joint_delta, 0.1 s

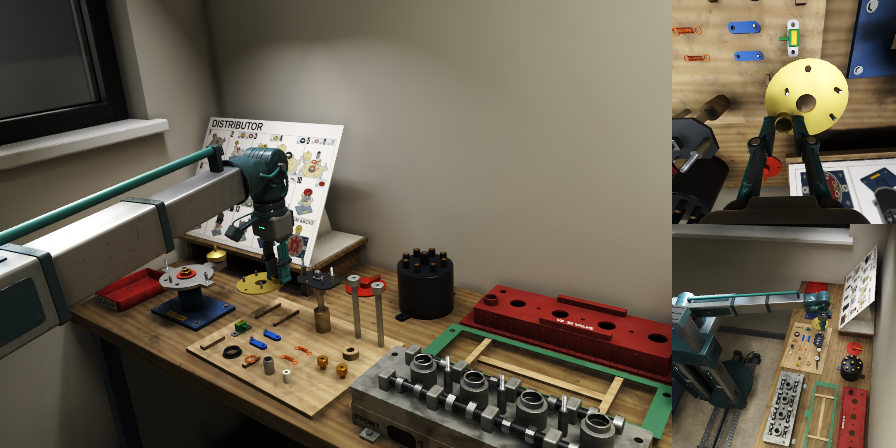R joints 80 93 171 171 0 -92 12, 187 -791 102, 0 -1 -100, 100 -4 0, 23. Torso joints 654. Base. Camera -609 -66 587, 62 -71 -34, -77 -63 -8

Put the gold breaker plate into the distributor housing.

R454529498498502467537491
